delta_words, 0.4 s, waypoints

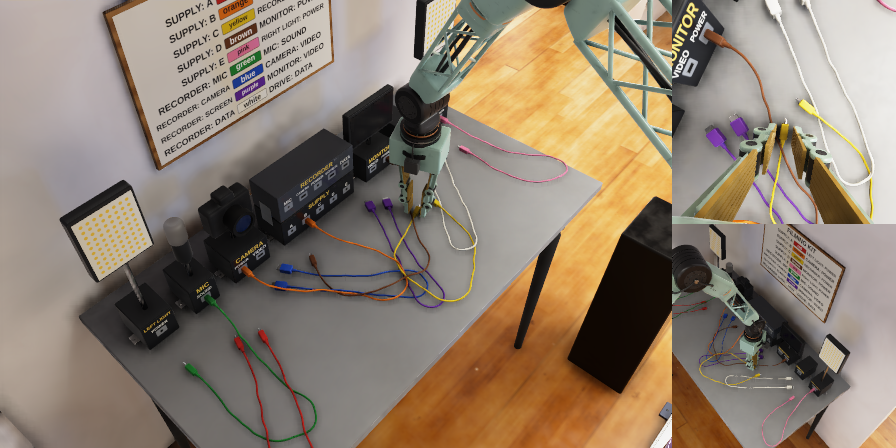R 149 1132 1092, 2 100 6, 92 0 -40, 28. Base. Camera 1168, -3 74 67, 100 4 0

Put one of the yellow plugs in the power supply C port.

R left 1 down 6 near 3 tipaway 6 tipright 3 B500500500
